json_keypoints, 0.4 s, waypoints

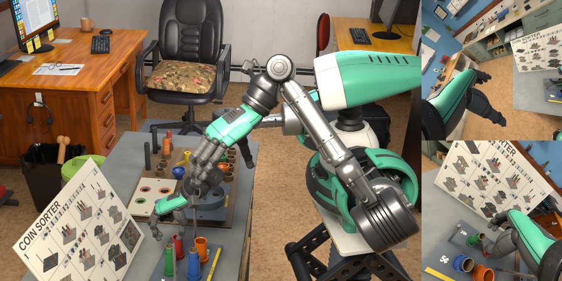R 530 81 135, 0 3 -100, 96 -28 0, 38, tips 15 21 124, 24 73 126, 7 73 125, -10 40 66, -21 39 59. L 425 332 480, 0 -1 -100, -96 -26 0, 96, tips 15 12 123, 21 -106 124, 4 -106 125, -13 -107 122, -28 -104 102. Base. Camera 548 1185 977, -10 -89 -45, -99 11 1
{"right": {"points": [529.1, 77.6, 255.3, 501.8, 88.6, 135.5, 557.4, 72.5, 135.3], "thumb": [15.0, 20.5, 124.0], "index": [23.9, 73.3, 125.6], "middle": [6.6, 73.5, 125.0], "ring": [-9.7, 40.2, 66.1], "little": [-21.5, 39.4, 59.4]}, "left": {"points": [424.6, 332.6, 600.3, 368.9, 316.5, 480.3, 480.8, 347.0, 480.3], "thumb": [15.1, 12.0, 123.1], "index": [21.1, -105.7, 124.2], "middle": [4.0, -106.2, 125.3], "ring": [-12.5, -106.9, 121.5], "little": [-28.1, -104.4, 102.2]}, "base": [0.0, 0.0, 0.000]}

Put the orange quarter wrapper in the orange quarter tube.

{"right": {"points": [527.7, -68.5, 268.8, 499.3, -58.9, 149.0, 555.4, -74.2, 148.6], "thumb": [15.0, 20.6, 124.0], "index": [23.9, 73.4, 125.6], "middle": [6.6, 73.6, 125.0], "ring": [-9.7, 40.2, 66.2], "little": [-21.3, 39.3, 59.1]}, "left": {"points": [424.6, 331.7, 600.5, 368.9, 315.7, 480.5, 480.8, 346.2, 480.5]}, "base": [0.0, -0.1, 0.000]}
